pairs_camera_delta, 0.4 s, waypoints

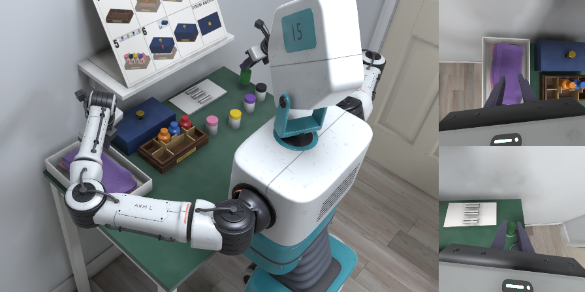R 103 -306 1836, -40 22 89, 81 -37 46, 24. L -355 11 1447, -23 46 86, 57 -65 50, 37. Base. Camera 1194, 8 -71 -70

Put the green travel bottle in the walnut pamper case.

R: position x=-16 y=+19 z=-65 rotation rx=+0.3 ry=-1.7 rz=-1.7 grip=-6 | L: position x=+0 y=+0 z=+0 | base forward=+0 left=+0 turn_left=+0.0
